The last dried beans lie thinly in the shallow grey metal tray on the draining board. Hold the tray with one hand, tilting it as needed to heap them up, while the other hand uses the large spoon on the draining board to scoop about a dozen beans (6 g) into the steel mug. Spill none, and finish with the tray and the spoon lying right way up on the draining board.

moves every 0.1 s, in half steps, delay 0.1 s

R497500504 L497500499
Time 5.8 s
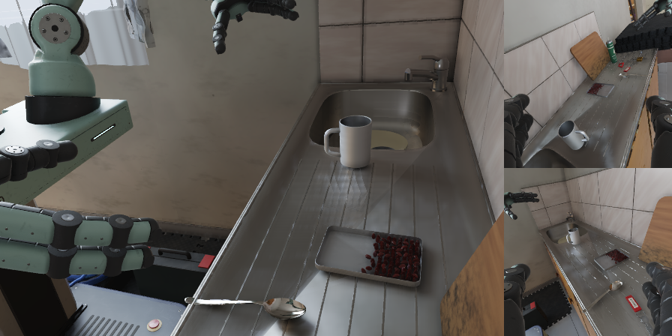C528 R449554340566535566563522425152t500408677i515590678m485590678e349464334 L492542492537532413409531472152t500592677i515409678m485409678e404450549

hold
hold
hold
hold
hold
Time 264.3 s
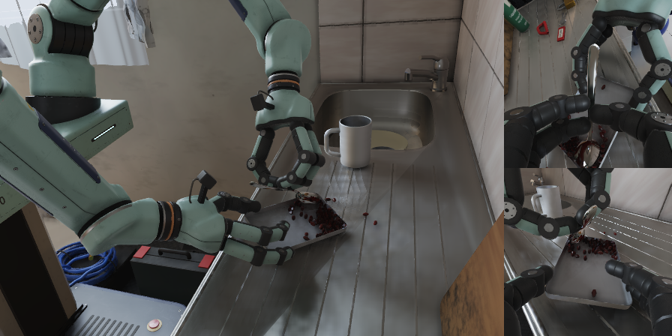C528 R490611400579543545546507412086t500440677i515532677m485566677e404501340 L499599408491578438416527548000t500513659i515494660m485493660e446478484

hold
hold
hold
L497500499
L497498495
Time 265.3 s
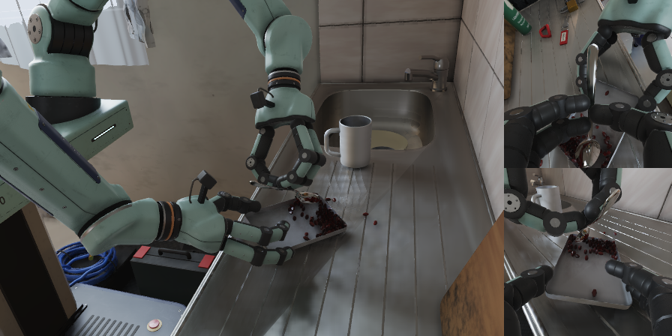C528 R490611400579543545546507412086t500440677i515532677m485566677e404501340 L499595404490578439415526547000t500513659i515493660m485493660e444477481

R495500504500498500500 L508474480505492506500
R497500504496496497500 L510474480503488512500
R496498502494496496500 L514480482504486513500
R496498502491494495500 L517486485503482516500
R497496499488492495500 L518490487502480519500
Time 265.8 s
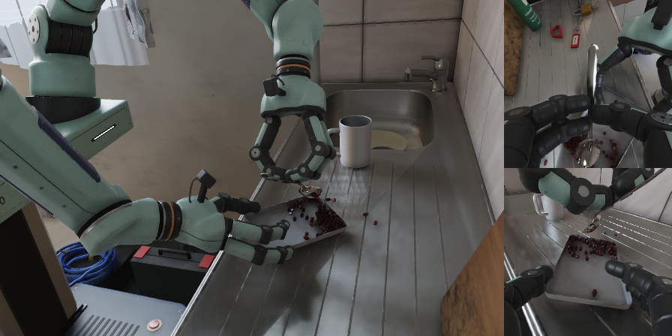C528 R490611400578543545548503413086t500440677i515532677m485566677e404501340 L503590399488580441409516539000t500513659i515493660m485493660e442477475

R497496499486490494500 L521494488501478520500
R498496501486490494500e511514504 L521496488501476520500
R498496501486490494500 L522494489503476521500
R497496499485490492500 L519494489503478521500
R496496500485490492500 L519494489501478520500
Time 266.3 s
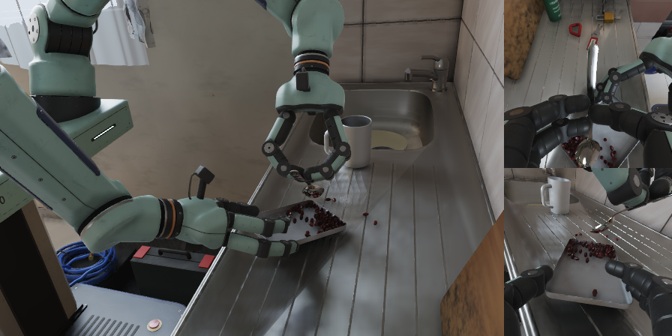C528 R491610399577545546555489418086t500440677i515532677m485566677e404498341 L509588395485579441402496520000t500513659i515493660m485493660e444483470

R496496500486490494500 L519494489501476520500
R496496502486490494500 L519492489502476519500
R497496499485490492500 L517494489502480517500
R497496499485490492500 L514496493500484513500
R497496499485490492500 L508498498500488509500
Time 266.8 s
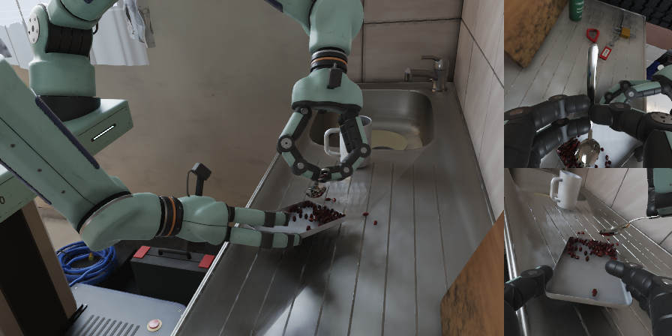C528 R491609398576546546562473426086t500440677i515532677m485566677e404494344 L515587392482577439403477499000t500513659i515493660m485493660e447490466

R496496502486492494500 L502496499
R496498500488492495500
R496500502491494495500
R496500502494496496500
hold
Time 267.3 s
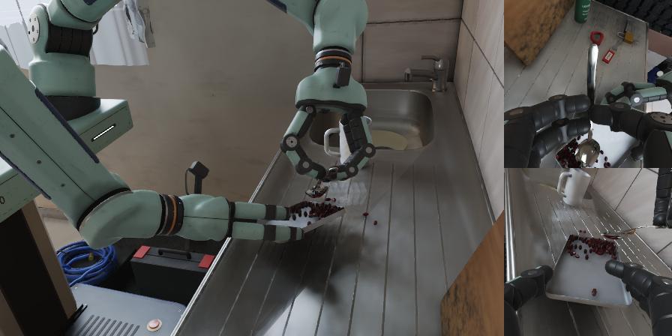C528 R491608397575547546564463433086t500440677i515532677m485566677e404493345 L515586391483577438403476497000t500513659i515493660m485493660e447491466

L495502504
hold
hold
hold
L494504505
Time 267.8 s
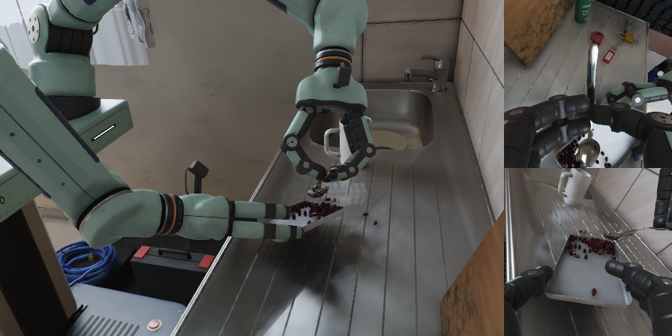C528 R491608397575547546564463433086t500440677i515532677m485566677e404492345 L516586391483577438403476497000t500513659i515493660m485493660e447491466

hold
L494504505
L495502504501500502500
hold
hold
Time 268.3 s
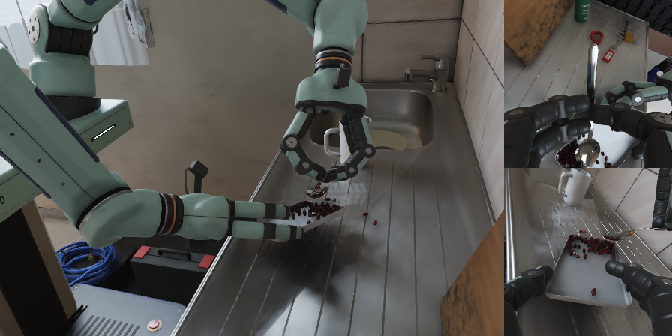C528 R491608397575547546564463433086t500440677i515532677m485566677e404492345 L516586391482577439403475497000t500513659i515493660m485493660e447491466

L493504504
hold
hold
hold
hold
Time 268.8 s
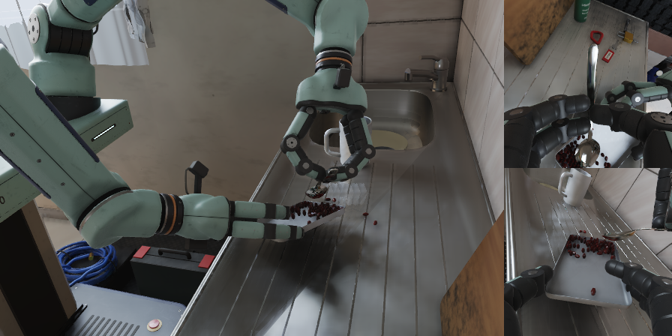C528 R491608397575547546564463433086t500440677i515532677m485566677e404493345 L515587391482577439403475497000t500513659i515493660m485493660e447491466

L494502505
hold
hold
hold
hold
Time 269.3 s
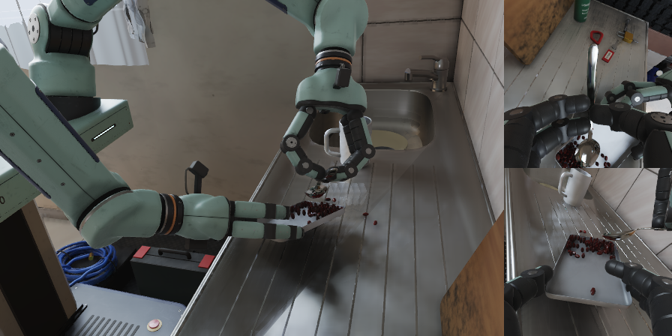C528 R491608397575547546564463433086t500440677i515532677m485566677e404493345 L515586391482577439403475497000t500513659i515493660m485493660e447491466

hold
hold
hold
hold
hold
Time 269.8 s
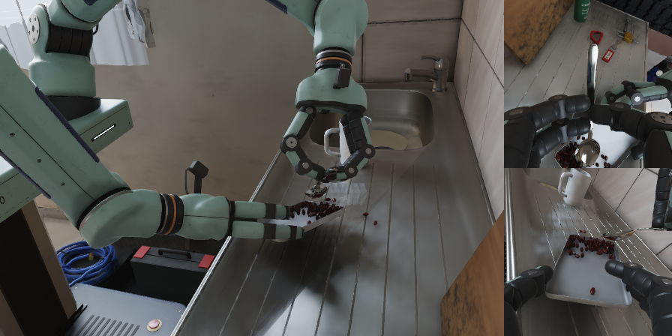C528 R491608397575547546564463433086t500440677i515532677m485566677e404493345 L515587391482577439403475497000t500513659i515493660m485493660e447491466

hold
hold
hold
hold
R495500504496498497500
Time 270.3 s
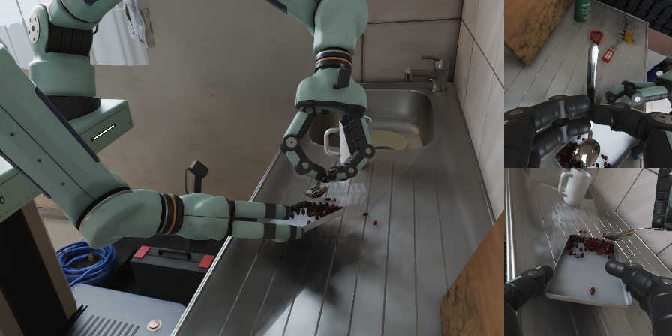C528 R491608397575547546564463433086t500440677i515532677m485566677e404493345 L515587391482577439403475497000t500513659i515493660m485493660e447491466

R495498504494498496500
R494496505492498497500
R494494505492498497500
hold
R495498503497500499500
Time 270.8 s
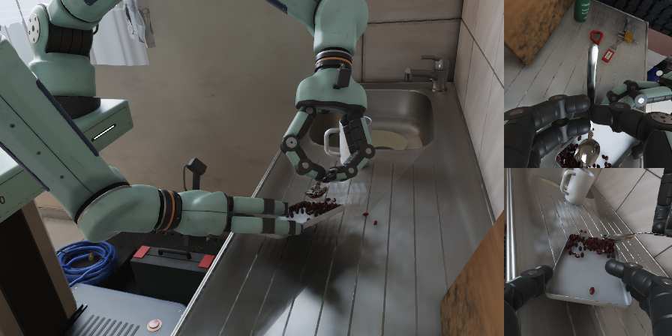C528 R490607397576548544564458436086t500440677i515532677m485566677e404490347 L515586391482577439403475497000t500513659i515493660m485493660e447491466

R496500502
R497500504
hold
hold
hold
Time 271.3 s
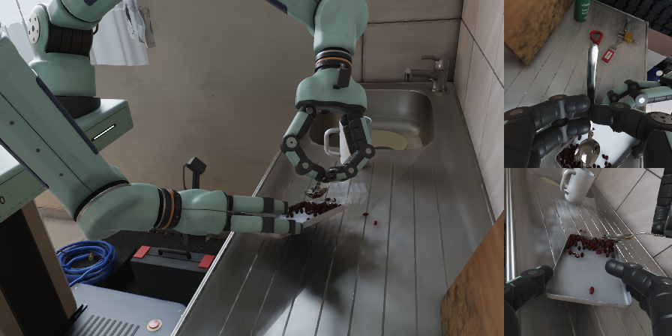C528 R490607397576549544564458436086t500440677i515532677m485566677e404490348 L515587391482577439403475497000t500513659i515493660m485493660e447491466

hold
hold
hold
hold
hold
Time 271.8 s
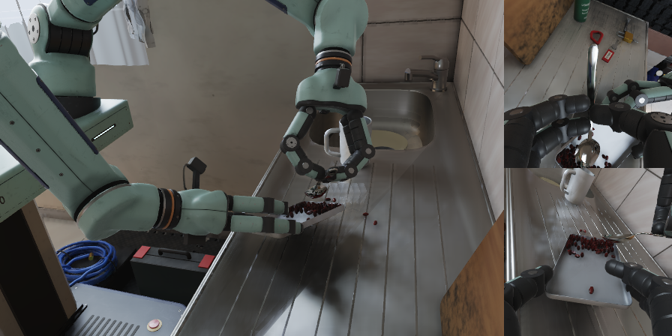C528 R490607397576549544564458436086t500440677i515532677m485566677e404490348 L515587391482577439403475497000t500513659i515493660m485493660e447491466

hold
hold
hold
hold
hold
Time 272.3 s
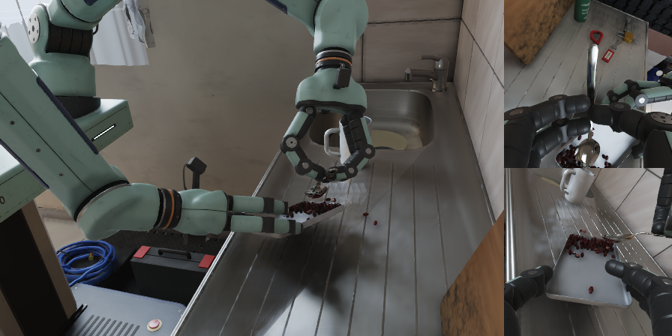C528 R490607397576549544564458436086t500440677i515532677m485566677e404490348 L515587391482577439403475497000t500513659i515493660m485493660e447491466

hold
hold
hold
hold
hold
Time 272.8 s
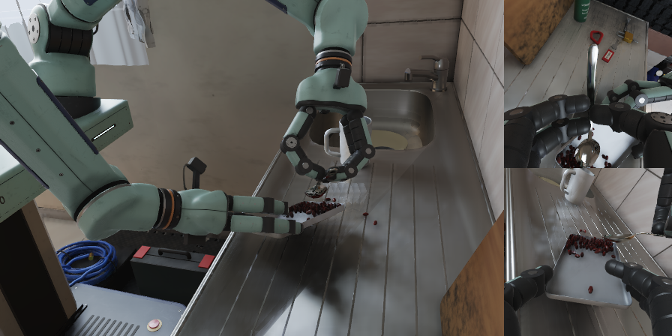C528 R490607397576549544564458436086t500440677i515532677m485566677e404490348 L515587391482577439403475497000t500513659i515493660m485493660e447491466

hold
hold
hold
hold
hold
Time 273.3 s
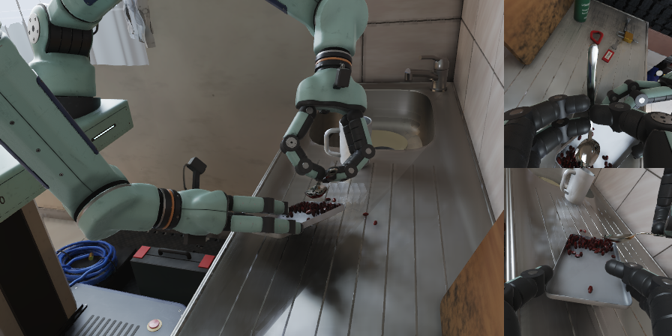C528 R490607397576549544564458436086t500440677i515532677m485566677e404490348 L515587391482577439403475497000t500513659i515493660m485493660e447491466

hold
hold
hold
hold
hold
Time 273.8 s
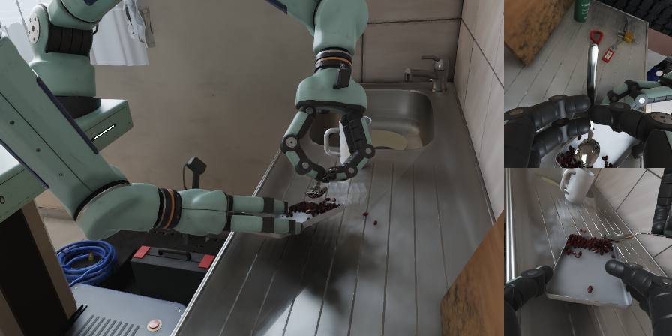C528 R490607397576549544564458436086t500440677i515532677m485566677e404490348 L515587391482577439403475497000t500513659i515493660m485493660e447491466

hold
hold
hold
hold
hold
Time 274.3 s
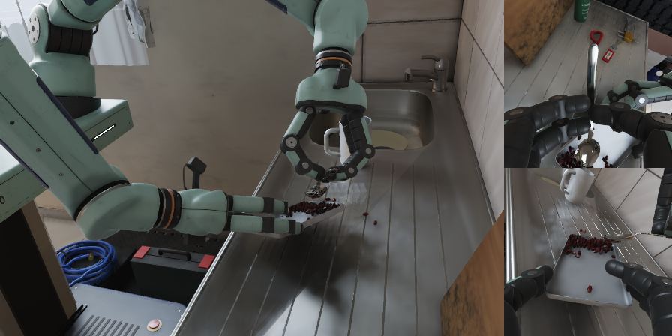C528 R490607397576549544564458436086t500440677i515532677m485566677e404490348 L515587391482577439403475497000t500513659i515493660m485493660e447491466

hold
hold
hold
hold
hold
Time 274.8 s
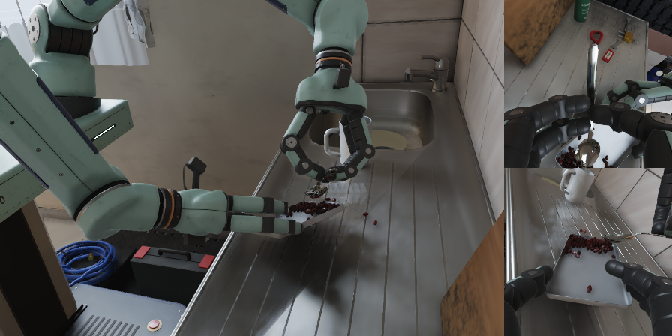C528 R490607397576549544564458436086t500440677i515532677m485566677e404490348 L515587391482577439403475497000t500513659i515493660m485493660e447491466

hold
hold
hold
hold
hold
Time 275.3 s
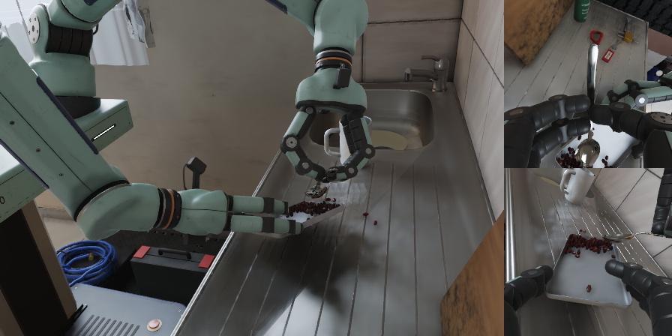C528 R490607397576549544564458436086t500440677i515532677m485566677e404490348 L515587391482577439403475497000t500513659i515493660m485493660e447491466

hold
hold
hold
hold
hold
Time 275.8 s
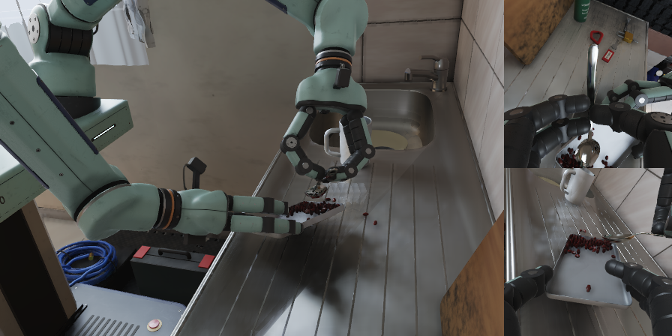C528 R490607397576549544564457436086t500440677i515532677m485566677e404490348 L515586391482577439403475497000t500513659i515493660m485493660e447491466

hold
hold
hold
hold
hold
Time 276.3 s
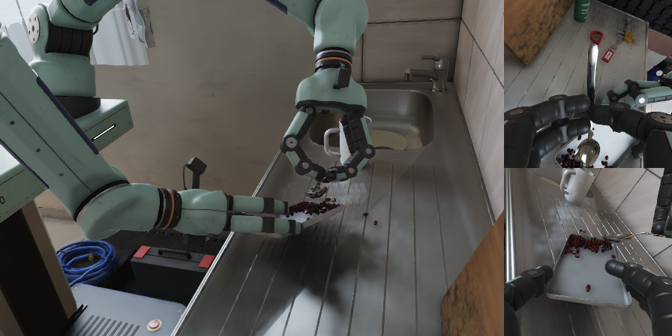C528 R490607397576549544564457436086t500440677i515532677m485566677e404490348 L515587391482577439403475497000t500513659i515493660m485493660e447491466

hold
hold
hold
hold
hold
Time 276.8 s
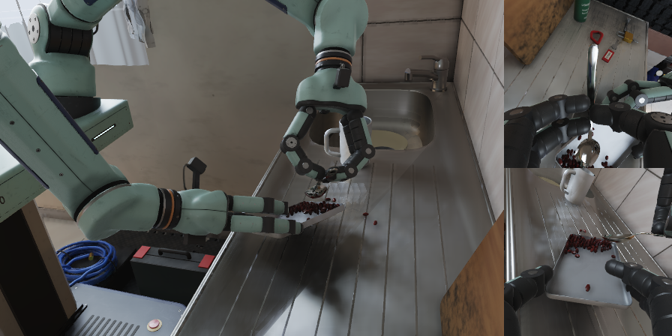C528 R490607397576549544564457436086t500440677i515532677m485566677e404490348 L515587391482577439403475497000t500513659i515493660m485493660e447491466

hold
R495502504503500501500
R496504502505500502500
R496506502511500504500e505538478
R496508502517500507500
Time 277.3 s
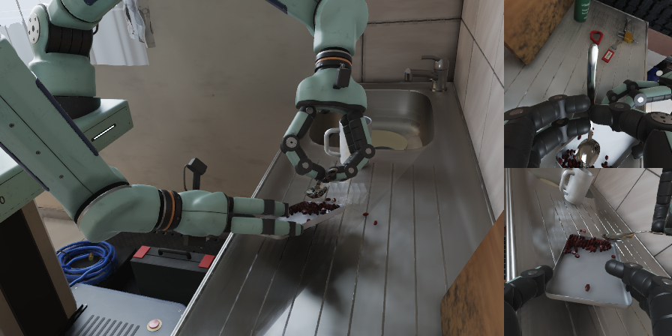C528 R491608397575548545565461434086t500440677i515532677m485566677e403491346 L515587391482577439403475497000t500513659i515493660m485493660e447491466

R497510499520500510500
R497510499520500510500
R496510502520502510500 L492504506498500501500
R496510502520502510500 L489506505496502502500
R496510502520500508500 L486508507494504505500
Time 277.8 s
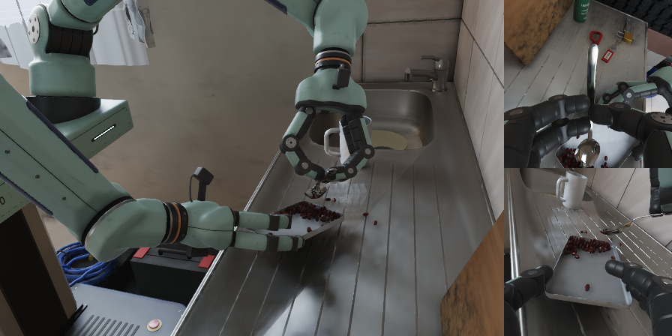C528 R491610397572546552566479428086t500440677i515532677m485566677e401496340 L515587391482576438403475498000t500513659i515493660m485493660e447491466

R498510501520500508500 L484510508492506506500
R496510502519502511500 L482514509492506506500
R496508500518502509500 L482516509493508508500
R496504502513502505500m500463498 L479520508493508508500
R496504502509500505500 L479524508495506507500e535590490
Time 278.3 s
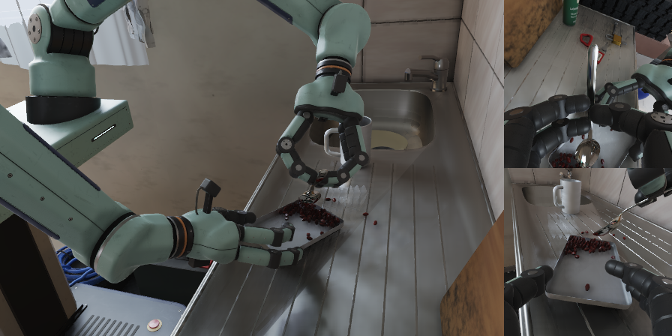C528 R491612396568543559566498425086t500440677i515532677m485565677e400503335 L512589392473570434405470507000t500513659i515493660m485493660e451496470

R497502504505500502500 L477526507496506506500
L478526506496506506500
L481524507497504504500
L484518508497504504500
hold
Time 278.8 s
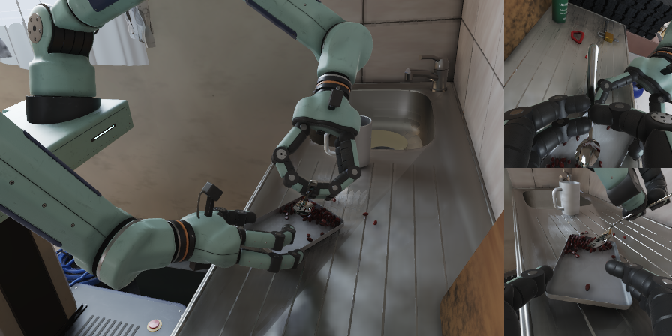C528 R491612396568543560566500425086t500440677i515532677m485566677e400504334 L509594393468567433406467513000t500513659i515493660m485493660e453500470

hold
hold
hold
hold
hold
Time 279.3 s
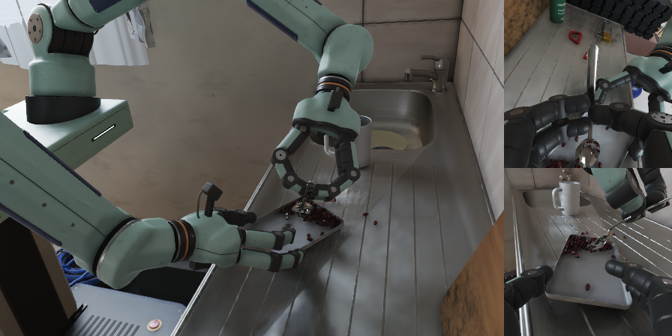C528 R491612396568543560566500425086t500440677i515532677m485565677e400504335 L509594392467567433406467513000t500513659i515493660m485493660e453500470

hold
L491506504
hold
hold
hold
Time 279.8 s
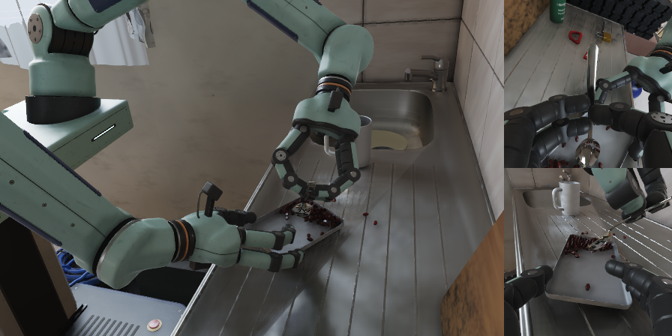C528 R491612396568543560566500425086t500440677i515532677m485565677e400504335 L509594392467567433406467513000t500513659i515493660m485493660e453501470

L492504506
hold
hold
hold
hold
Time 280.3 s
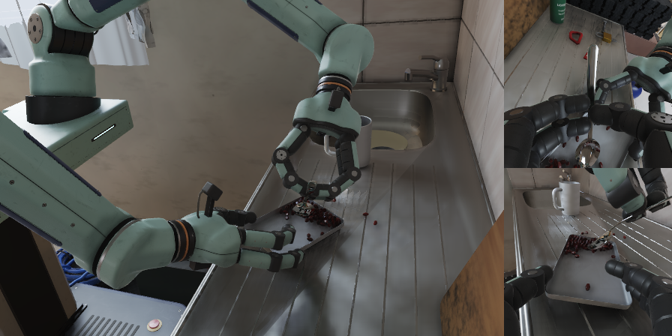C528 R491612396568543560566500425086t500440677i515532677m485565677e400504335 L509594392467567433406467513000t500513659i515493660m485493660e454501470

hold
hold
hold
hold
hold
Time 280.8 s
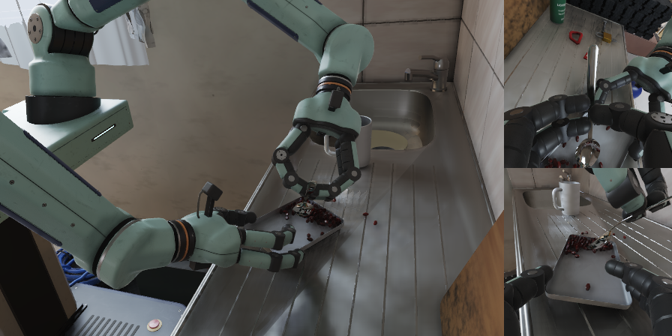C528 R491612396568543560566500425086t500440677i515532677m485565677e400504335 L509594392467567433406467513000t500513659i515493660m485493660e454501470

hold
hold
hold
hold
hold
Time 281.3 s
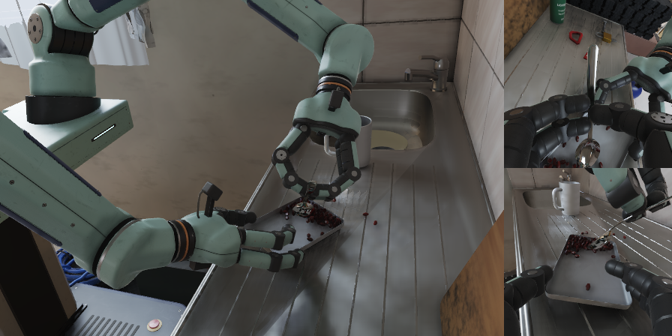C528 R491612396568543560566500425086t500440677i515532677m485565677e400504335 L509594392467567433406467513000t500513659i515493660m485493660e454501470

hold
hold
hold
hold
hold
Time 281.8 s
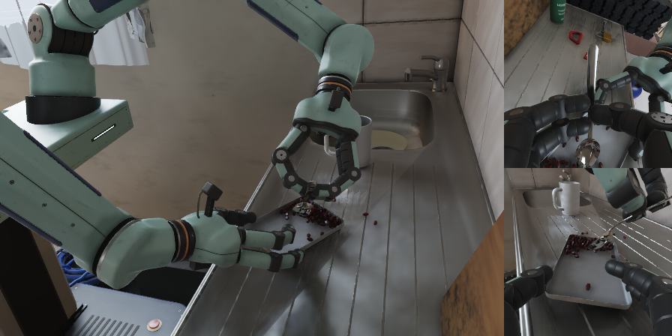C528 R491612396568543560566500425086t500440677i515532677m485565677e400504335 L509594392467567433406467513000t500513659i515493660m485493660e454501470

hold
hold
hold
hold
L487508506
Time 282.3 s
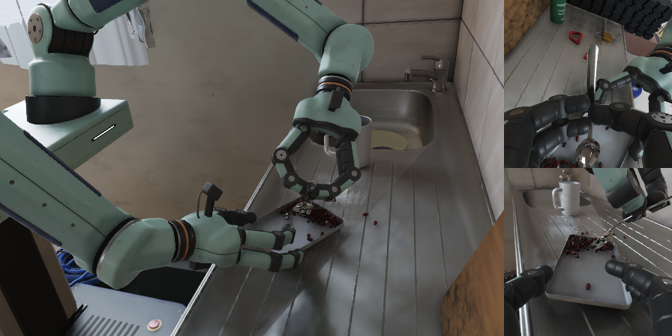C528 R491612396568543560566500425086t500440677i515532677m485565677e400504335 L509594392467567433406467513000t500513659i515493660m485493660e454501470

L486510507
L485510505500500500500
L487510506
L489512505
L491512504
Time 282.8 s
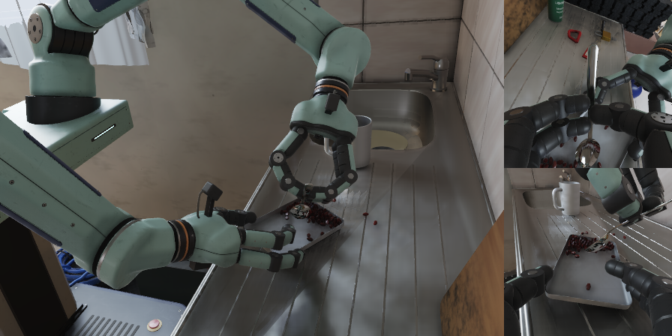C528 R491612396568543560566500425086t500440677i515532677m485565677e400504335 L508595393467567433406468513000t500513659i515493660m485493660e453500470

L491510504
L494508505
hold
hold
L493502504
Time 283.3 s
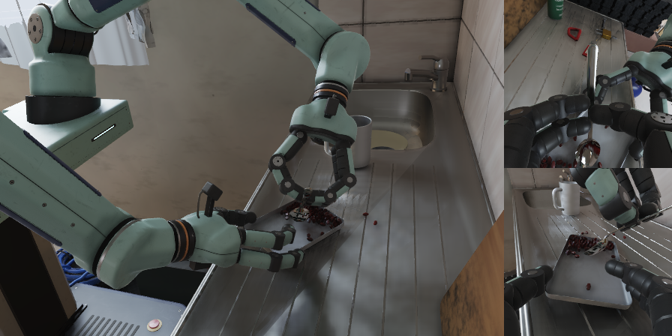C528 R491612396568543560566500425086t500440677i515532677m485565677e400504335 L507597393467567433406467513000t500513659i515493660m485493660e454501470

hold
hold
hold
hold
hold
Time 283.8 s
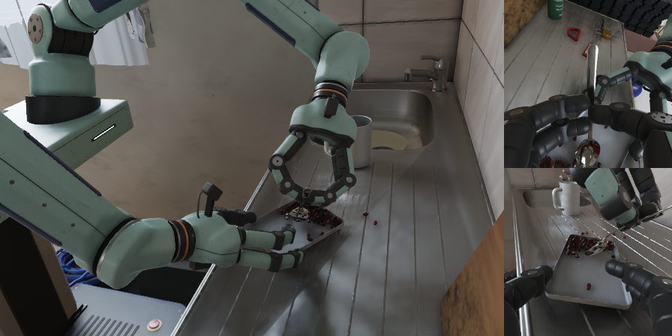C528 R491612396568543560566500425086t500440677i515532677m485565677e400504335 L507597393467567433406467513000t500513659i515493660m485493660e454501470

L495504503
hold
L494504505
hold
hold
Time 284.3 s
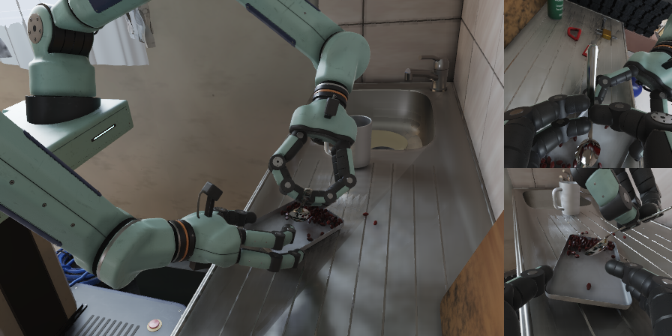C528 R491612396568543560566500425086t500440677i515532677m485565677e400504335 L507597393467567433406467513000t500513659i515493660m485493660e454501470

hold
hold
hold
L493504504
hold
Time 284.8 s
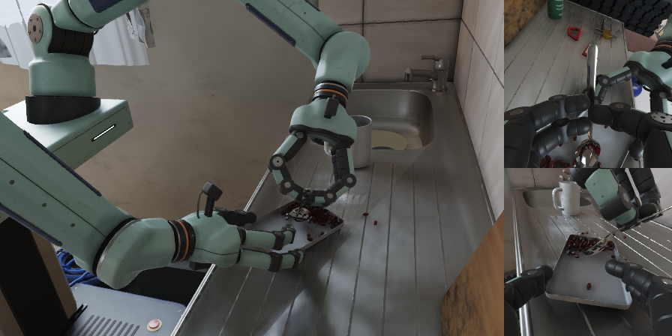C528 R491612396568543560566500425086t500440677i515532677m485565677e400504335 L507597393467567433406467513000t500513659i515493660m485493660e454501470

hold
hold
L495504504
L498504510
L499502516
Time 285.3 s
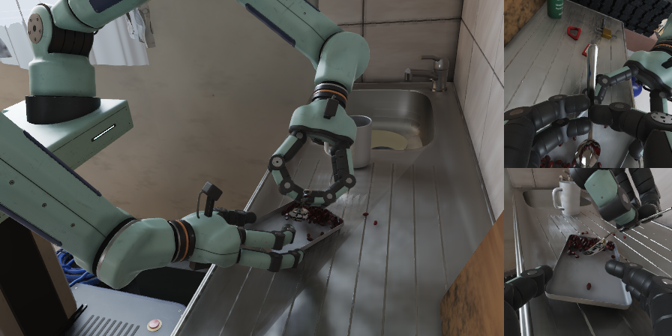C528 R491612396568543560566500425086t500440677i515532677m485565677e400504335 L507597393467567433407467513000t500513659i515493660m485493660e454501470

L501500520
L502502521
L502502521
R495500503501502502500 L499502521
L497502521
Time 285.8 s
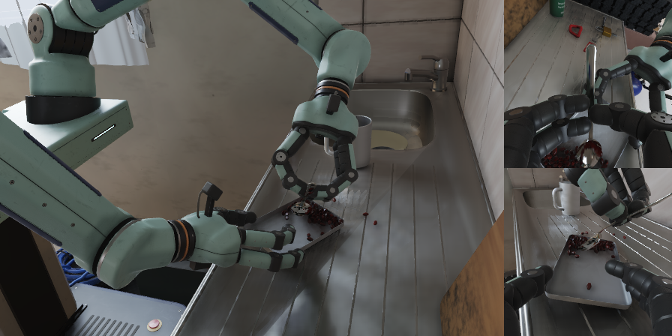C528 R491612396568543559566500425086t500440677i515532677m485565678e400503335 L509597398467567433406467513000t500513659i515493661m485493660e455500473

L497502521499500498500
L500502522
L500502522
L499502521
R496500502503500501500 L498502519
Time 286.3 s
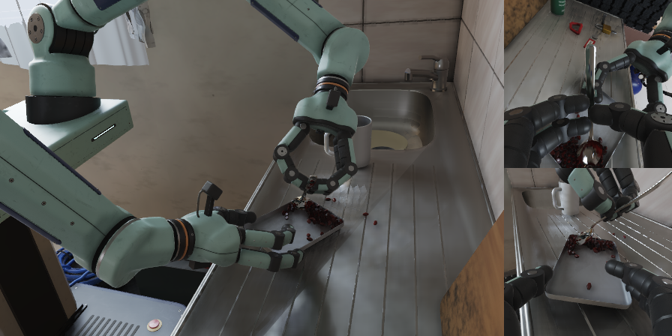C528 R491612396568543559566500425086t500440677i515532677m485565678e400503335 L510597403468567433406468513000t500513659i515493661m485493660e455499476

L498502519
L500502518
hold
hold
hold
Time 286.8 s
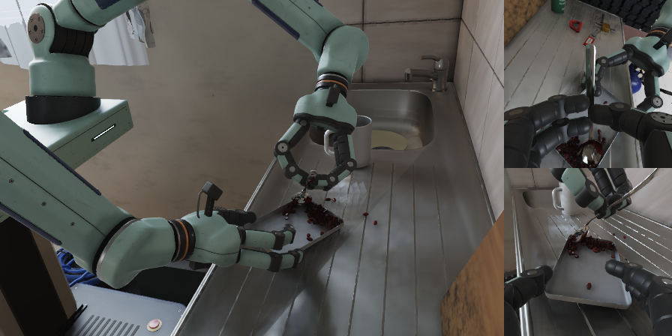C528 R491612396568543560566500425086t500440677i515532677m485565678e400503335 L510597405467567433406468513000t500513659i515493661m485493660e456499477

hold
hold
hold
hold
hold
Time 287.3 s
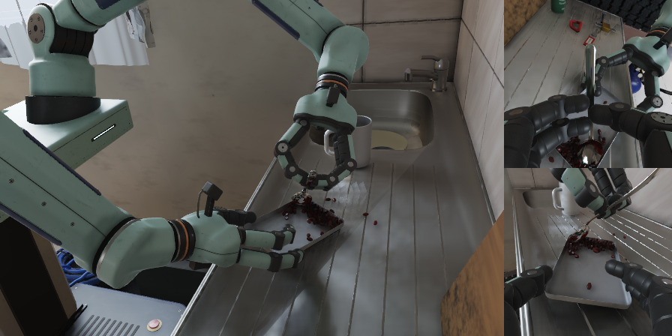C528 R491612396568543560566500425086t500440677i515532677m485565678e400503335 L510597405467567433406468513000t500513659i515493661m485493660e456499477

hold
hold
hold
hold
hold
